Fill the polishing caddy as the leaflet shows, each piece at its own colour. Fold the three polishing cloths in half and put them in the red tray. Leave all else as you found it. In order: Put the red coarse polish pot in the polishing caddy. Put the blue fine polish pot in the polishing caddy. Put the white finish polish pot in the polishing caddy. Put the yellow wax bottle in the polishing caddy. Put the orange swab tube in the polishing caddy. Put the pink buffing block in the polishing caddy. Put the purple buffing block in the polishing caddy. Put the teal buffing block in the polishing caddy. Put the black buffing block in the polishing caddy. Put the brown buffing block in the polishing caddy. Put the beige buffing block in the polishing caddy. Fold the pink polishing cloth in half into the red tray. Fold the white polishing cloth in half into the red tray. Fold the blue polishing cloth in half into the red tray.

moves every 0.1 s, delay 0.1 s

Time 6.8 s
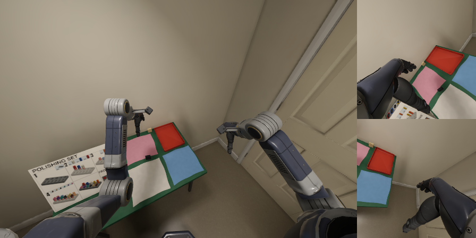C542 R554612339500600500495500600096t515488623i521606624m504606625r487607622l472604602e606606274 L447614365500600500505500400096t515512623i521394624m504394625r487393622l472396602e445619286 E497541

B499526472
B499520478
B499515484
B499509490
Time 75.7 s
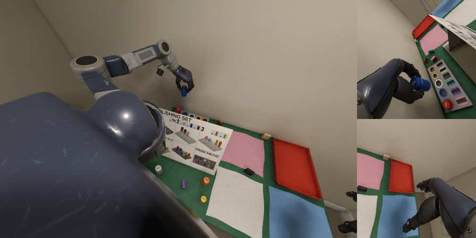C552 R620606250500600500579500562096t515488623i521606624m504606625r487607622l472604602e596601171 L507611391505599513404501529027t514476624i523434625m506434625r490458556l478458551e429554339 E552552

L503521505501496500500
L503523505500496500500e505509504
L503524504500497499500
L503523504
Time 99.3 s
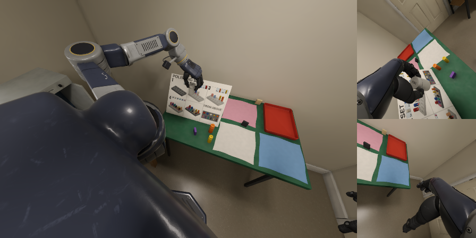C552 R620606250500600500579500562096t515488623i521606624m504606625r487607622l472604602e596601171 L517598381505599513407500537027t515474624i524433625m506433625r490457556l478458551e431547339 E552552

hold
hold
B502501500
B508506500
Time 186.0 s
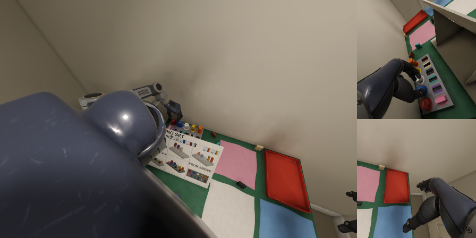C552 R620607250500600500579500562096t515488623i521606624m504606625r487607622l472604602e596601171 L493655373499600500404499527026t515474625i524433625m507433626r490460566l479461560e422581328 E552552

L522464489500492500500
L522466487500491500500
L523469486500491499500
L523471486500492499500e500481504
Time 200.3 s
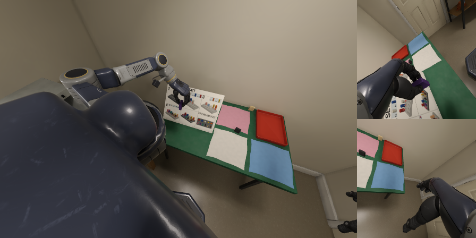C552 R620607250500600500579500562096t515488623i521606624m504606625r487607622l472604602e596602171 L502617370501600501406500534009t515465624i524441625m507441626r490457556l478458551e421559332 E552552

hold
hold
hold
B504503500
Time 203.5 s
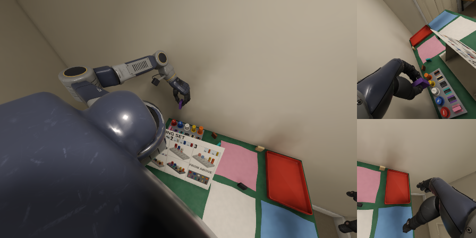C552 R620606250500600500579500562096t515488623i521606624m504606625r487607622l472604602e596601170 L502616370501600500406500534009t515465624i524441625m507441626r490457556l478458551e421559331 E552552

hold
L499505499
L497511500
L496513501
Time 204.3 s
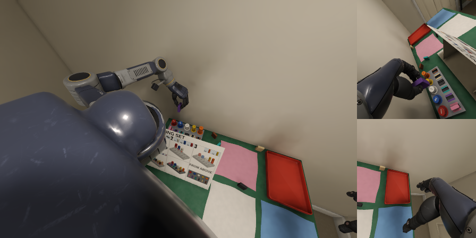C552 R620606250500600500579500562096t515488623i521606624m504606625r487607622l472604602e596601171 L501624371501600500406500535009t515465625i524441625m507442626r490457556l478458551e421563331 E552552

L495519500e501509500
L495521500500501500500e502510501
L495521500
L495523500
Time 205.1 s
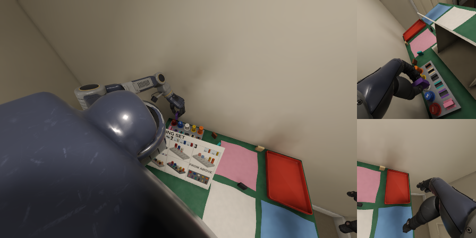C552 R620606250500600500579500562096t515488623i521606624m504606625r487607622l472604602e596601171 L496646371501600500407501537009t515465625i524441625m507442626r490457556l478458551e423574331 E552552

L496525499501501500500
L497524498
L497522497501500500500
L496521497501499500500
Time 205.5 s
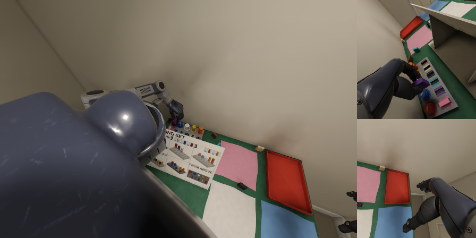C552 R620606250500600500579500562096t515488623i521606624m504606625r487607622l472604602e596601171 L495655371501600500407500538009t515465625i524441625m507442626r490457556l478458551e424579330 E552552

L496520497501499499500e501510496
L497518497
L497516497501500499500
L498514496
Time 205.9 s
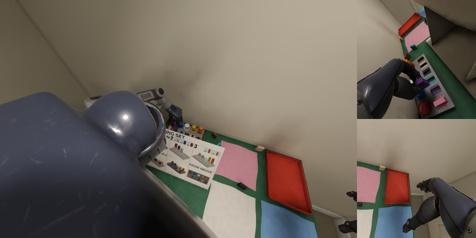C552 R620606250500600500579500562096t515488623i521606624m504606625r487607622l472604602e596601171 L494664371502600502407501537009t515465625i524441625m507442626r490457556l478458551e424584328 E552552

L497513496501500500500
L497513497
L498512497501499500500
hold
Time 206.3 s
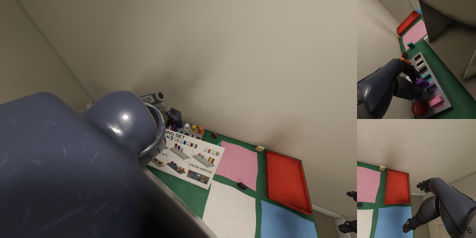C552 R620606250500600500579500562096t515488623i521606624m504606625r487607622l472604602e596601171 L493670370502600503407501537009t515465625i524441625m507442626r490457556l478458551e425588327 E552552

L499501498
hold
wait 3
L501499500
hold
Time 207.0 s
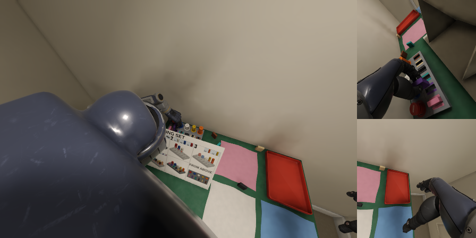C552 R620606250500600500579500562096t515488623i521606624m504606625r487607622l472604602e596601171 L493672369502600503407501536009t515465625i524441625m507442626r490457556l478458551e425589326 E552552

hold
hold
L499503499500501500500
L499507499e504502503
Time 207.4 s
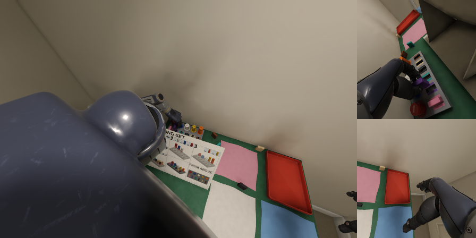C552 R620606250500600500579500562096t515488623i521606624m504606625r487607622l472604602e596601171 L493672369502600503407501536009t515465625i524441625m507442626r490457556l478458551e425590326 E552552

L500511499499501499500e506504504
L500513499499501499500
L499514499499501500500
L499513499499501500500
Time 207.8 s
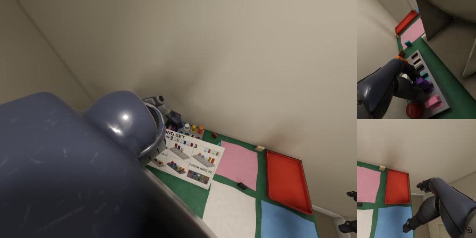C552 R620606250500600500579500562096t515488623i521606624m504606625r487607622l472604602e596601171 L493677369503600502407502538009t515465625i524441625m507442626r490457556l478458551e427591327 E552552

L499511500499501500500
L499508499
L499504499
hold
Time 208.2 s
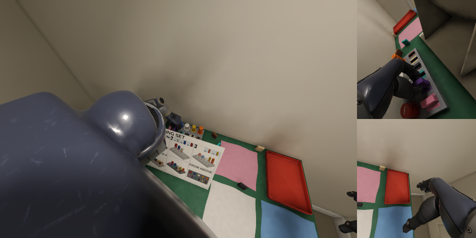C552 R620606250500600500579500562096t515488623i521606624m504606625r487607622l472604602e596601171 L493682369503600500408502539009t515465625i524441625m507442626r490457556l478458551e430595328 E552552

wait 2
L500500499500501500500
L501502499500502500500
L501503499500502500500
L500503499
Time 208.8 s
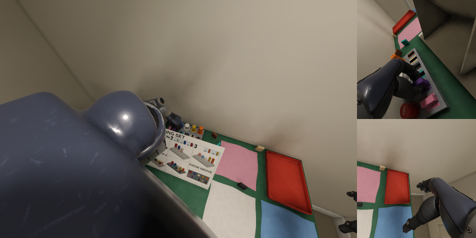C552 R620606250500600500579500562096t515488623i521606624m504606625r487607622l472604602e596601171 L493682369503600500409502541009t515465625i524441625m507442626r490457556l478458551e432595328 E552552

L500503499
L500503499
L499503499
L499502499
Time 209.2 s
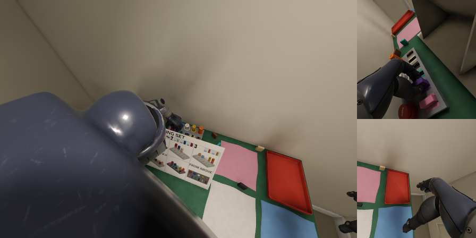C552 R620606250500600500579500562096t515488623i521606624m504606625r487607622l472604602e596601171 L493684369503600500409502541009t515465625i524441625m507442626r490457556l478458551e432596328 E552552

L500503499t501485496
L500503499
L500503499
L500503499
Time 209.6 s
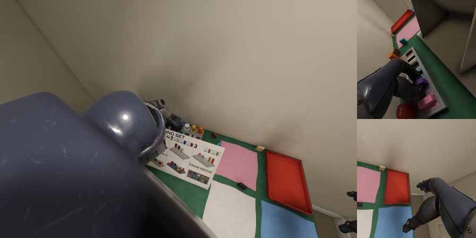C552 R620606250500600500579500562096t515488623i521606624m504606625r487607622l472604602e596601171 L493686369502600500409502541009t515466625i524441625m507442626r490457556l478458551e433597328 E552552

L499503499
L499503499
L500503499
L500503499
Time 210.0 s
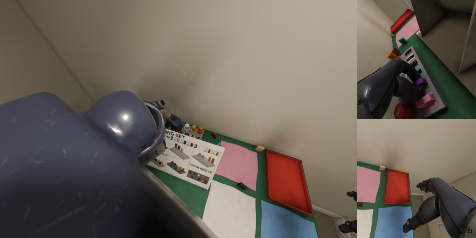C552 R620606250500600500579500562096t515488623i521606624m504606625r487607622l472604602e596601171 L493687369503600500409502541009t515466625i524441625m507442626r490457556l478458551e434598328 E552552

L500502499
hold
hold
hold
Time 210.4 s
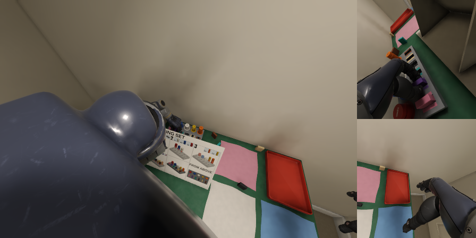C552 R620606250500600500579500562096t515488623i521606624m504606625r487607622l472604602e596601171 L493688370503600500409502541009t515466625i524441625m507442626r490457556l478458551e434598328 E552552

L500500499
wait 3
Lt500491497i499504499m499505498
Lt500498500i500501500m500501500
Lt500501500i500499500m500499500
Lt500502500i500497500m500497500
L499500500t500503500i500496500m500496500
Lt500505500i500495500m500495500r500501501l500501501
Lt500503500i500498500r500501502l501502503
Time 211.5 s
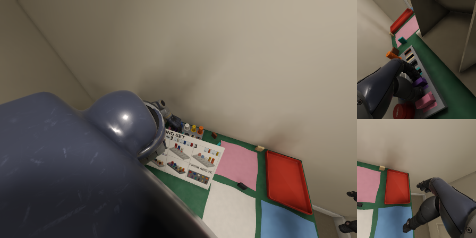C552 R620606250500600500579500562096t515488623i521606624m504606625r487607622l472604602e596601171 L493688370503600500409502541016t515469625i524438626m507438626r490457556l478458551e434598328 E552552

Lt500501499r500502506l500502505
Lr500501504
Lm499500500r500501507
Ll501500502
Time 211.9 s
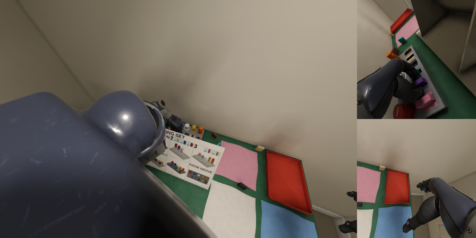C552 R620606250500600500579500562096t515488623i521606624m504606625r487607622l472604602e596601171 L493688370503600500409502541020t515471625i524436626m507435626r490459562l478461556e434598328 E552552

hold
Lr500500502l500500502
Lt500499500l500500502
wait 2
L499489498l500500501
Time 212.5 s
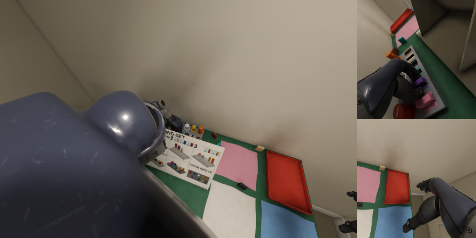C552 R620606250500600500579500562096t515488623i521606624m504606625r487607622l472604602e596601171 L493688370503600500409502541019t515470624i524436626m506435626r490459566l478461559e434598328 E552552

L499479498t500501500
L500478499
L503482499t500502500i499498500m500499500
L510486497
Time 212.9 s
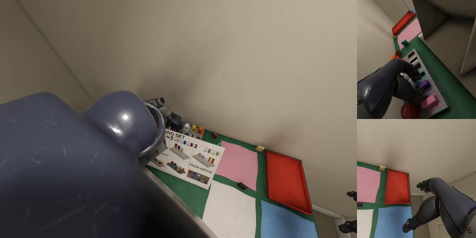C552 R620606250500600500579500562096t515488623i521606624m504606625r487607622l472604602e596601171 L493681370503600500409502541020t515471624i524436626m506435626r490459566l478461560e431596328 E552552

L520489494500500501500t500502500i500497500m500498500e503493508
L531490490i500498500e508493513
L540491487500500501500t500502500i500498500m500498500
L543494484500501501500
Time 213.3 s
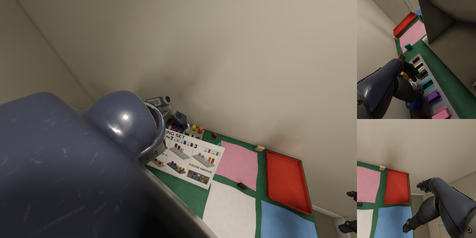C552 R620606250500600500579500562096t515488623i521606624m504606625r487607622l472604602e596601171 L504676367501600500409501541025t515473624i524433626m506434626r490459566l478461560e432592331 E552552

L543497483500503501500
L542499482500505500500e524501516
L542499482500507499500e527501516
L541499482500507499500e530502515
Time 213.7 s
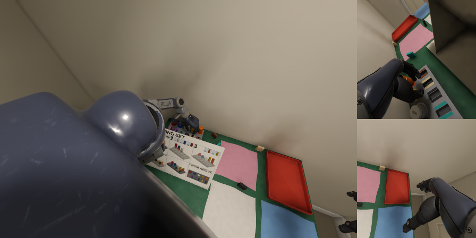C552 R620606250500600500579500562096t515488623i521606624m504606625r487607622l472604602e596601171 L523675360500600500411500546027t515474624i523432626m506433626r490459566l478461560e440593337 E552552

L541500482500507500500
L540500482500508500500
L539500483500508499500
L536500484501508499500e533502508
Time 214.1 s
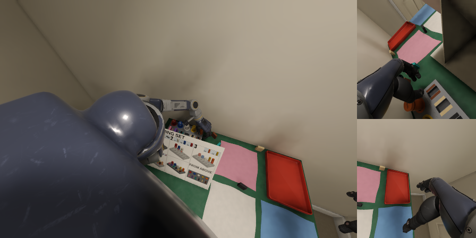C552 R620606250500600500579500562096t515488623i521606624m504606625r487607622l472604602e596601171 L543675351500600499418500558027t515474624i523432626m506433626r490459566l478461560e458595343 E552552

L534501485502508499500e533500507
L531502487501508499500e532502504
L528502488501508499500e530503501
L525503489501507498500e528503500
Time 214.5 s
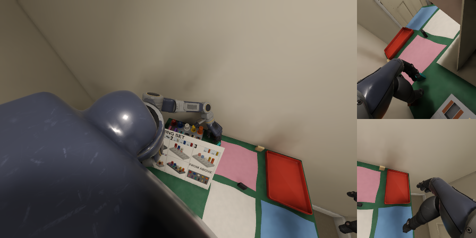C552 R620606250500600500579500562096t515488623i521606624m504606625r487607622l472604602e596601171 L555676346501600501425500566027t515474624i523432626m506433626r490459566l478461560e468595345 E552552

L522503489501506498500
L521503490501506499500
L518503491501506499500
L510501494
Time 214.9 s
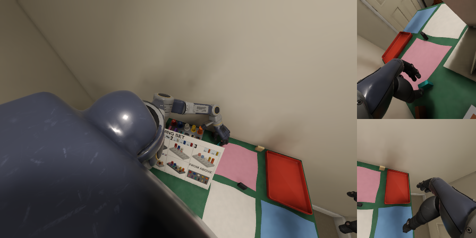C552 R620606250500600500579500562096t515488623i521606624m504606625r487607622l472604602e596601171 L566678342502600502432500573027t515474624i523432626m506433626r490459566l478461560e480596345 E552552

hold
L499499500
hold
hold
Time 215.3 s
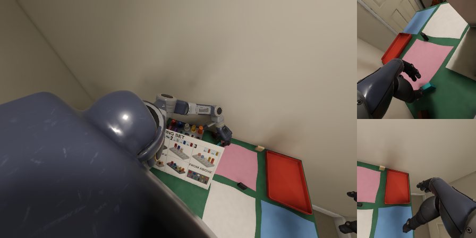C552 R620606250500600500579500562096t515488623i521606624m504606625r487607622l472604602e596601171 L568678341503600502433500574027t515474624i523432626m506433626r490459566l478461560e483596344 E552552

hold
hold
L499500500
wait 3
Le504494503
L499499499e507486507
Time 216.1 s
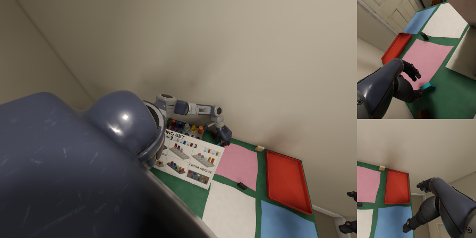C552 R620606250500600500579500562096t515488623i521606624m504606625r487607622l472604602e596601171 L567678341503600502433501574027t515474624i523432626m506433626r490459566l478461560e483596344 E552552

Le509483508
Le510481508
Le511482507
Le511485505
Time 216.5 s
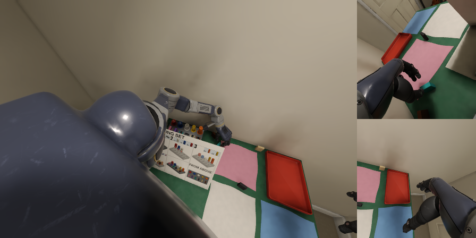C552 R620606250500600500579500562096t515488623i521606624m504606625r487607622l472604602e596601171 L567678341503600502433500574027t515474624i523432626m506433626r490459566l478461560e486589348 E552552

hold
hold
hold
L499506500500501500500
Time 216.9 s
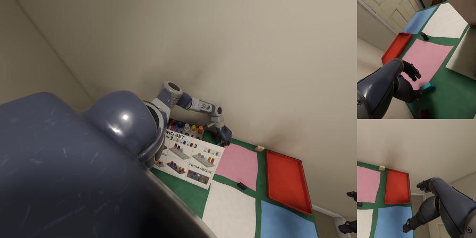C552 R620606250500600500579500562096t515488623i521606624m504606625r487607622l472604602e596601171 L567678341503600502433500574027t515474624i523432626m506433626r490459566l478461560e488585349 E552552

L499513500
L499519499500502501500
L499521500e513513491
L499519499500501500500
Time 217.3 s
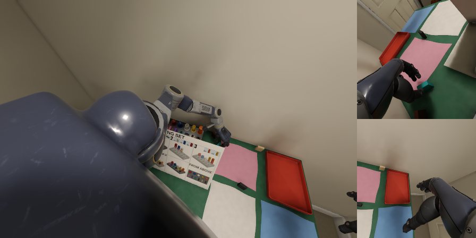C552 R620606250500600500579500562096t515488623i521606624m504606625r487607622l472604602e596601171 L567685341502600502435500576027t515474624i523432626m506433626r490459566l478461560e492590346 E552552

L499515499500501500500
L499508499
hold
hold
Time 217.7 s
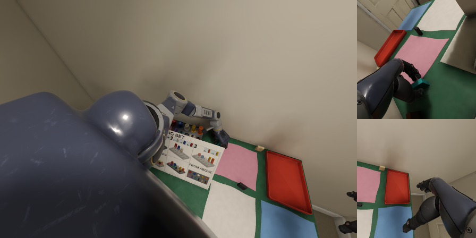C552 R620606250500600500579500562096t515488623i521606624m504606625r487607622l472604602e596601171 L567690341502600502436500577027t515474624i523432626m506433626r490459566l478461560e493594344 E552552

L499499500
Lt500495500i500505500m500505500
Lt500494500i500506500m500506500
Li500506500m500506499
Lt500495500i500506500m500506499
